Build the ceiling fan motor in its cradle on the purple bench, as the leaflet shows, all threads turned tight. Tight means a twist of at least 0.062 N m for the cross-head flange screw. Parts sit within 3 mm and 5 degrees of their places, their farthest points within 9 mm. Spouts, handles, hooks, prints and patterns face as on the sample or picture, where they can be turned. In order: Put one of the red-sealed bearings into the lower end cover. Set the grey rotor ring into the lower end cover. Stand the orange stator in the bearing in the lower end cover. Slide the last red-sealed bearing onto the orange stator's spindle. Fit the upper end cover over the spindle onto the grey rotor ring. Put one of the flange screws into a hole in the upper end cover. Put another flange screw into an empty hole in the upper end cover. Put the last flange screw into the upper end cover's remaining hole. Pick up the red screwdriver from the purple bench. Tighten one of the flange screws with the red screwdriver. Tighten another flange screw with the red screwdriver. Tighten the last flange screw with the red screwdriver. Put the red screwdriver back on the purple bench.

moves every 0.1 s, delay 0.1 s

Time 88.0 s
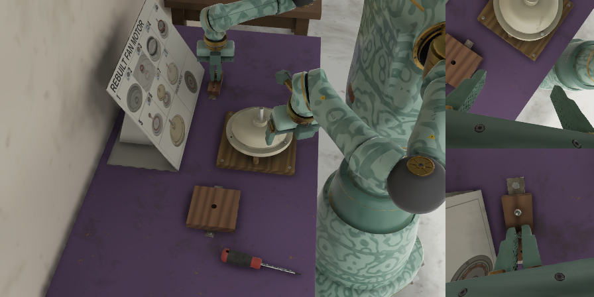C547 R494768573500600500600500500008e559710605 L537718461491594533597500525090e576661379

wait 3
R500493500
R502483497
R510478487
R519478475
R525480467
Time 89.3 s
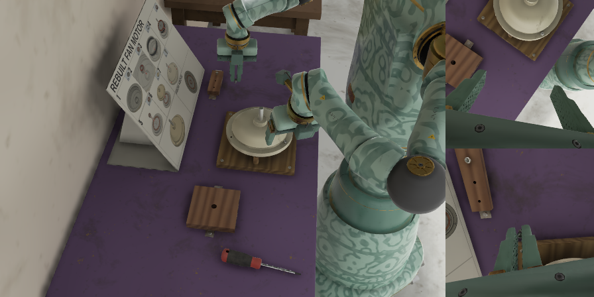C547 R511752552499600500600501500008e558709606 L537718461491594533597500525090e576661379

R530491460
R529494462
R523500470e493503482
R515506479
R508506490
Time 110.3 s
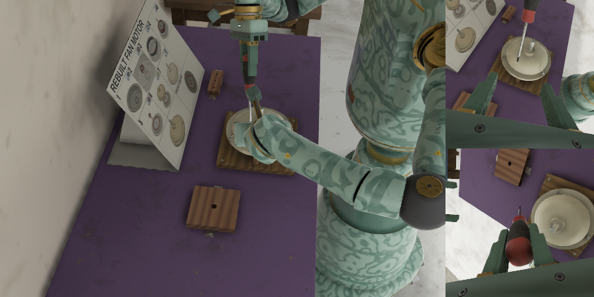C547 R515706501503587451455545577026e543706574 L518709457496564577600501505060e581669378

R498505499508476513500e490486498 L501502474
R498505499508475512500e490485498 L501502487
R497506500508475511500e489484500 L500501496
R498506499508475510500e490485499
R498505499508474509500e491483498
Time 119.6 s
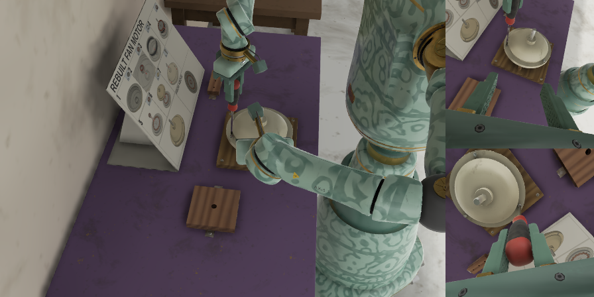C547 R506721499500600500451500413026e527647566 L518709447496564577600501505060e587668375

R500501502500442500500
R501501502500441500500
R501500502501440500500
R500500501501441501500
R499501501500442501500e500519501
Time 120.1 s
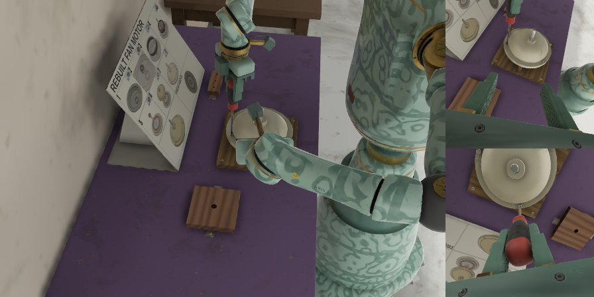C547 R506721500500600500557500418026e526657569 L518709447496564577600501505060e587668375

R499501501500442500500
R499501501501441500500
R499501500501441501500
R500501500500440500500
R500501500500440500500
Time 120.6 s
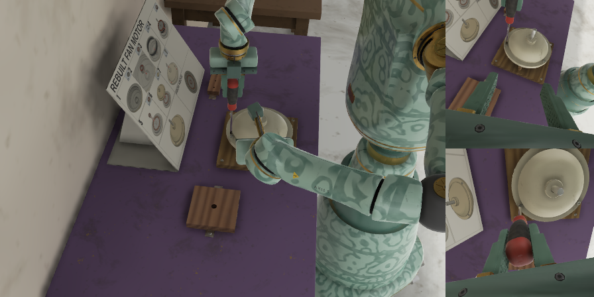C547 R505721500500600500599500515026e527666569 L518709447496564577600500505060e587667375

R499501500500442501500
R499501499500442501500e503516495
R500501498501441500500
R500501499501441500500
R500501499500441500500
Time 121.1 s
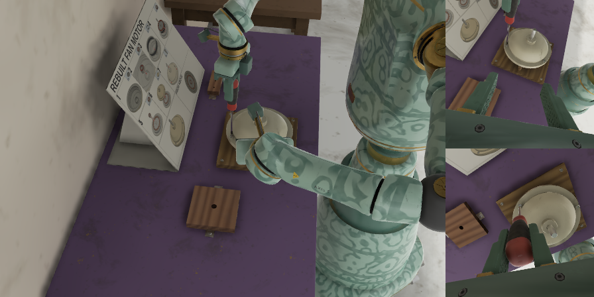C547 R505721500500600500530500595026e529675567 L518709447496564577600501505060e587667375

R500501499500441500500e504516494
R500501499500441501500
R501501499500441501500
R502500499500441500500
R502501499500441500500
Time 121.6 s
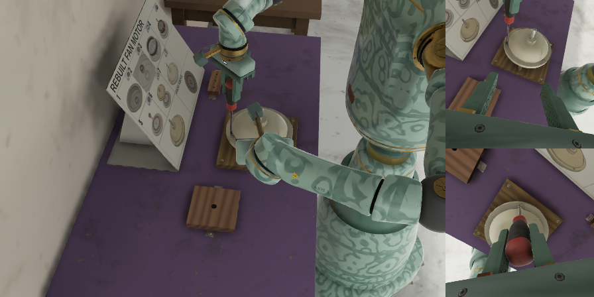C547 R505721499500600500427500569026e531683564 L518709447496564577600500505060e587668375

R502501499500441500500e504507496
R502501500500442501500
R502501500500441501500
R502503500501445500500
R501506500501466500500
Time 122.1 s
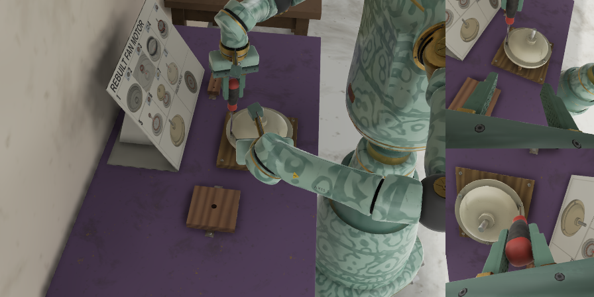C547 R506721499500600499406500465026e534689562 L518709447496564577600500505060e587667375

R500509500500492500500
R500506500500523500500e500501501
R499503500500547500500e496493505
R499503500499558500500
R499503501499560500500
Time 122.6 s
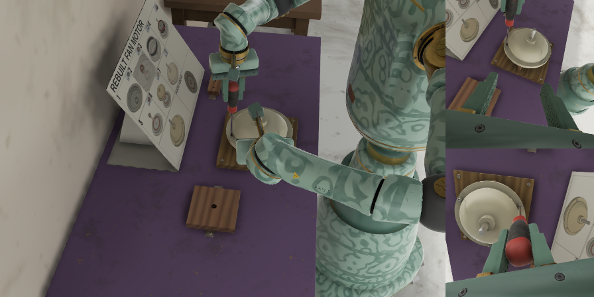C547 R506723499500600500400500491026e534691561 L518709447496564577600501505060e587668375

R499503501500561500500
R499503500500561499500e494487505
R499503501500560499500
R500503502499560500500
R500503502499560500500
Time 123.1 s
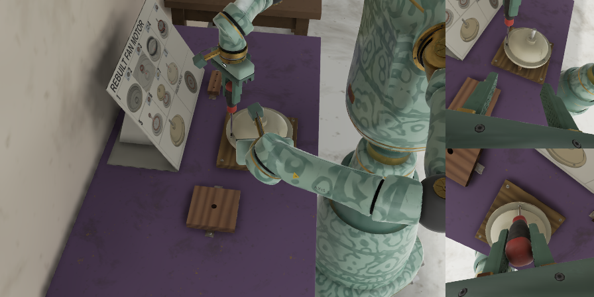C547 R505723499500600500449500586026e531683565 L518709447496564577600500505060e587668375

R500503501500561500500
R500503501500560499500e497487504
R501503501499560500500
R502503501499561500500
R501503501499561500500
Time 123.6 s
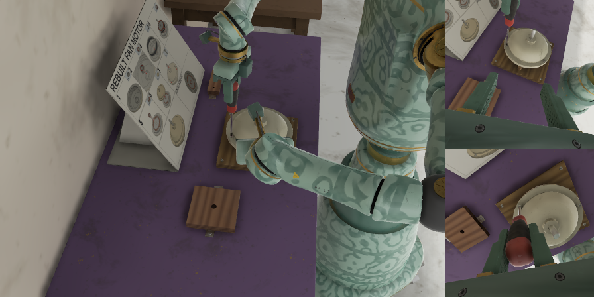C547 R505723500499600500555500583026e528675568 L518709447496564577600501505060e587667375

R501503500499560499500
R501503500499560500500
R502503500499560500500e498488502
R502503500499560500500
R501503499499559500500
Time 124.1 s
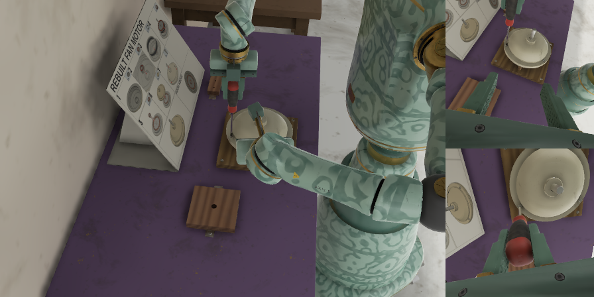C547 R506723500500600500599500485026e527667569 L518709447496564577600501505060e587668375

R501503499499560500500
R501503499499561500500
R501503499499560500500
R500503498499560500500
R500503498500560500500
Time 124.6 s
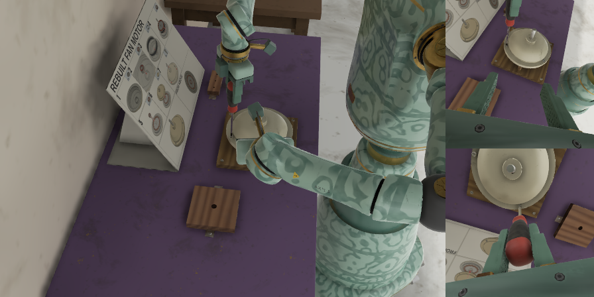C547 R506723500500600500541500409026e526658568 L518709447496564577600501505060e587668375

R500504498499560500500
R500504499499561500500
R499504499499561500500
R499504499499556500500
R499504500500535500500
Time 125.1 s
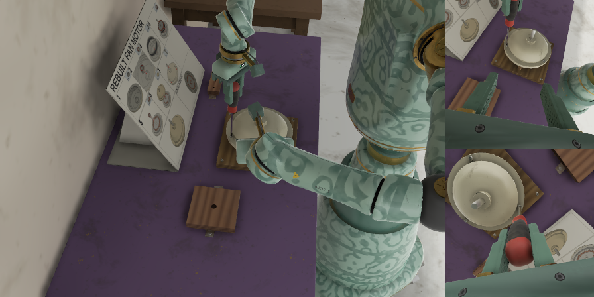C547 R506723499500600500435500424026e527649565 L518709447496564577600501505060e587668375

R500504500500512500500
hold
hold
R500499500500499500500
R500496500500494500500
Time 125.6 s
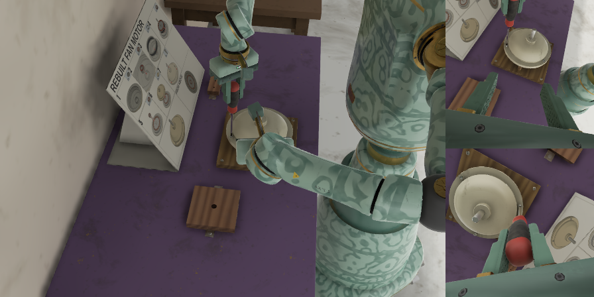C547 R506723499500600500415500447026e527646564 L518709447496564577600501505060e587668375

R501495501500474500500
R502498501500453500500
R502500502500443500500
R501501502500441500500
R500501502500441500500
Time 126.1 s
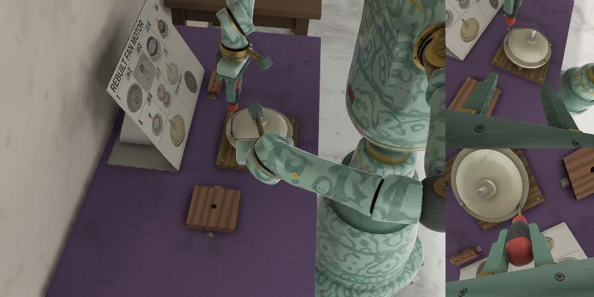C547 R506721499500600500471500404026e527650567 L518709447496564577600501505060e587668375

R500501501501441500500
R500501501501442501500
R500501501500441500500
R499501502500440500500e501519504
R499501502500441500500
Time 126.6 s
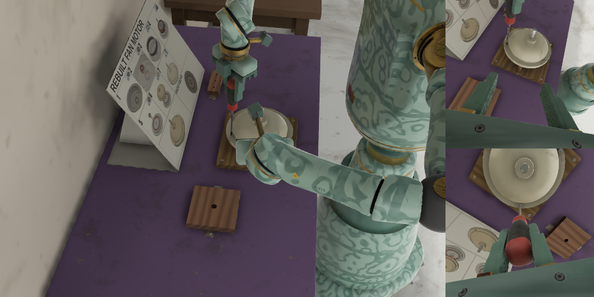C547 R506721500500600500573500432026e526659569 L518709447496564577600501505060e587667375

R500501501501442500500
R500500500501441501500
R499500499500440501500
R499501500500441500500
R499501500500441500500e503517497
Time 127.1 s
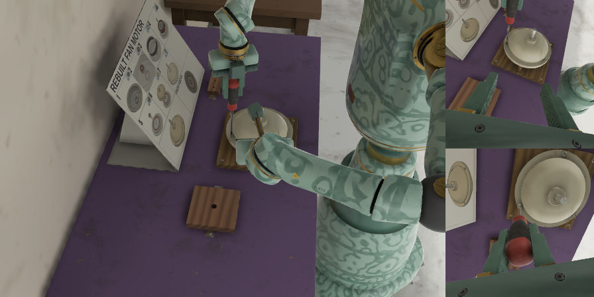C547 R505721500500600500593500536026e527668569 L518709447496564577600500505060e587667375

R499501499500441501500
R500501499500441501500
R500501499501441500500
R500501499501441500500
R501501498500441500500e505516494
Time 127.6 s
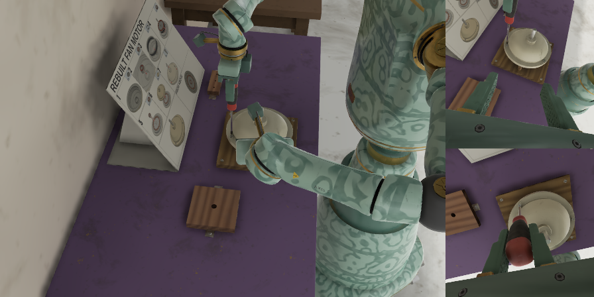C547 R505721500500600500509500600026e529677567 L518709447496564577600500505060e587667375

R501501499500440501500
R501501499500441501500
R501501499500442500500
R501501499500441500500
R502501499500441500500e503507496
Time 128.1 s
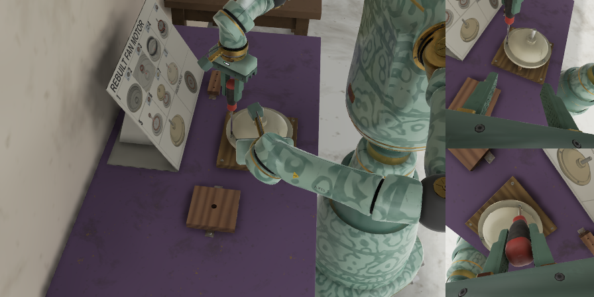C547 R505721499500600500414500551026e532685564 L518709447496564577600500505060e587667375

R502501500500441500500
R502501500501441500500
R502502500500445501500
R501506500500466501500e507513494
R501509500500492500500e505509496
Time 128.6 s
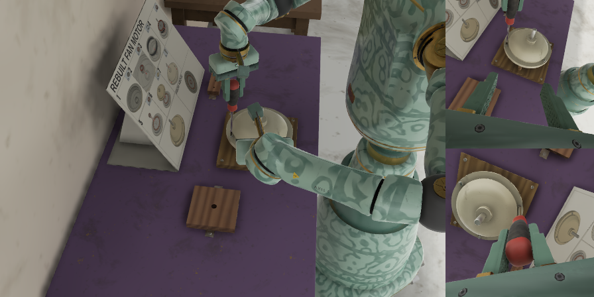C547 R506722499500600499413499451026e535691561 L518709447496564577600500505060e587667375

R500506500500521500500e499499501
R499503500500545500500e495491506
R498503501500555500500
R499503501500556500500
R499503501500556500500
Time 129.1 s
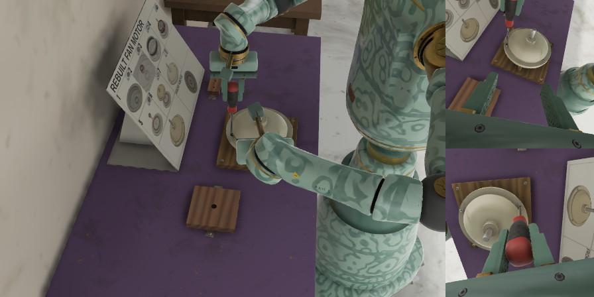C547 R506723499500600500400500499026e534690562 L518709447496564577600501505060e587667375

R499503501500556500500e495489506
R499503501500556499500
R499503501499556499500
R500503502499557500500
R501503501500553500500
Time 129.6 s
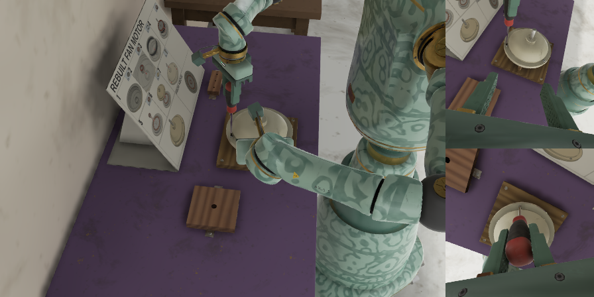C547 R505723499500600500458500591026e531683565 L518709447496564577600501505060e587667375

R500503500500533500500
R500503500500513499500
hold
hold
R501503500499500500500
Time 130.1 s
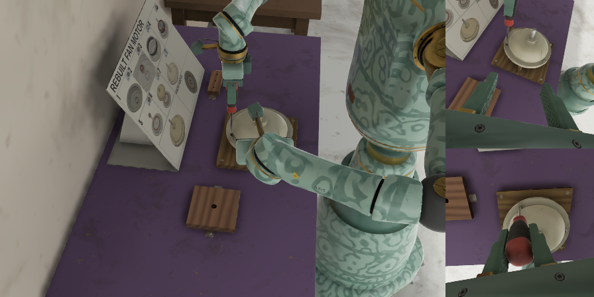C547 R505723500500600501497499600026e529678566 L518709447496564577600500505060e587667375

hold
hold
R500503501499523500500e499498502
R501503501499547500500
R501503501499556500500
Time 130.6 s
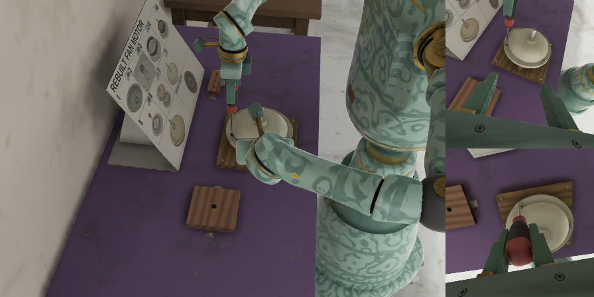C547 R505723500500600500510500600026e529678567 L518709447496564577600501505060e587667375

R501503501499556499500
R501503501499556499500
R501503500499556500500
R502503500499557500500e498489502
R502503500499557500500
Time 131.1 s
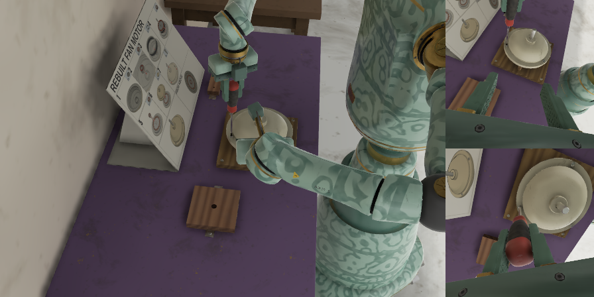C547 R505723500500600500595500532026e527670569 L518709447496564577600501505060e587668375

R501503499499556500500
R501503499499552500500
R501503499499533500500
hold
hold
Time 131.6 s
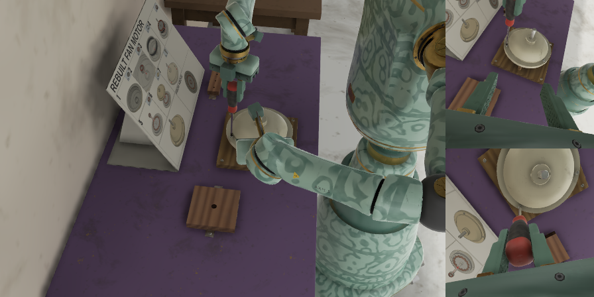C547 R506723500500600500588500453026e527664569 L518709447496564577600501505060e587667375

hold
hold
R501503499499523500500
R501503499499547500500
R501503499499556500500
R500503498499556500500
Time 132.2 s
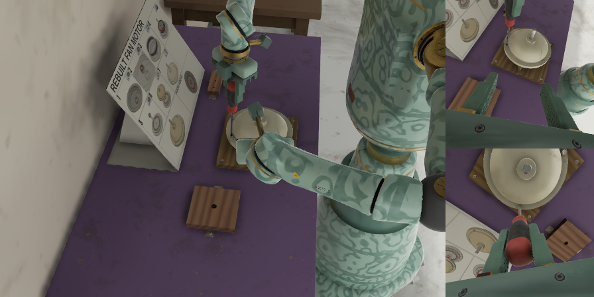C547 R506723500500600500559500420026e526661569 L518709447496564577600501505060e587667375

R500503498500556500500
R500504498500556500500
R500504499499556500500
R500504499499555501500e501487498
R499504499499555500500e501488496
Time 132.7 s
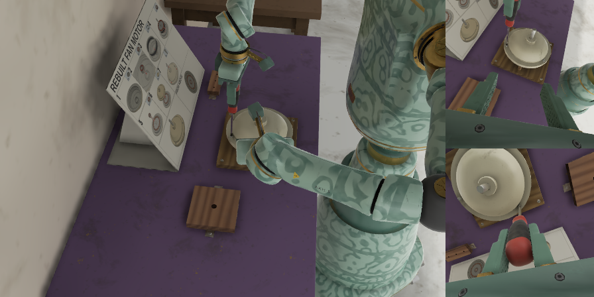C547 R506723499500600500470500405026e527652566 L519709447496564577600501505060e587667375

R499504499499552500500e501488495
R499504500500533500500
hold
R500504500500502500500
hold
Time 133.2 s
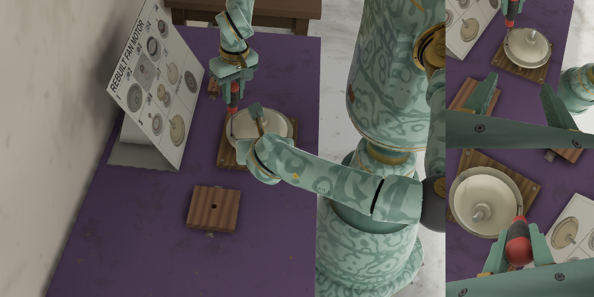C547 R506723499500600500415500447026e527648564 L518709447496564577600501505060e587668375

hold
R500499501499499500500
R500496501499494500500
R501495501500474500500
R502498501501453500500
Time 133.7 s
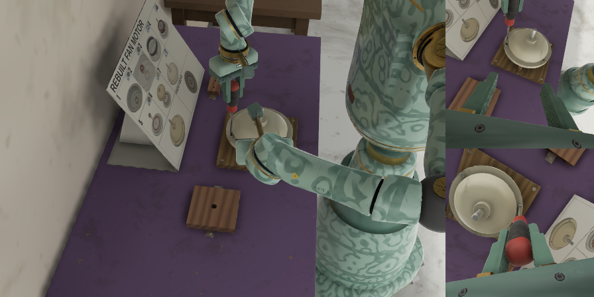C547 R506722499500600500420500440026e527647565 L518709447496564577600500505060e587668375

R501500501501443500500
R501501502500441500500
R501501502500441500500
R501501502500441500500
R500501502500441500500
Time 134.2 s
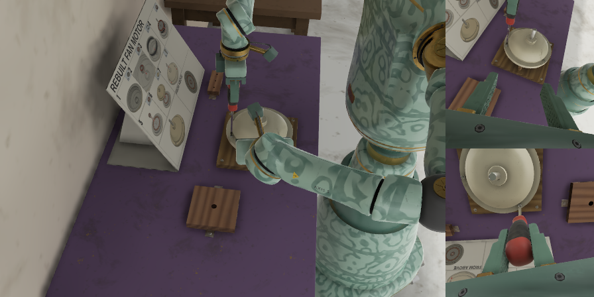C547 R506721500500600500515500401026e526655568 L518709447496564577600500505060e587668375

R499501501500441500500
R499501501500441501500
R500501501500441501500
R500501501501441501500
R499501501501440500500
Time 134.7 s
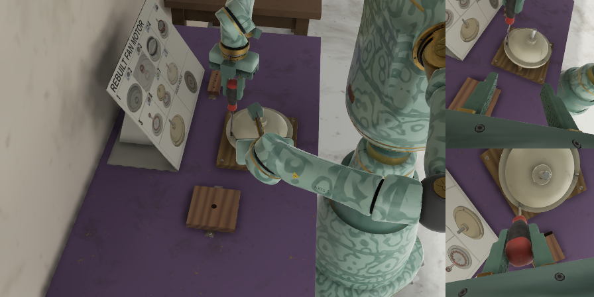C547 R506721500500600499591500459026e527664570 L518709447496564577600500505060e587668375

R499501500501441500500
R499501499500441500500e503517497
R499501499500441501500
R499501500500441501500
R500500499500441500500
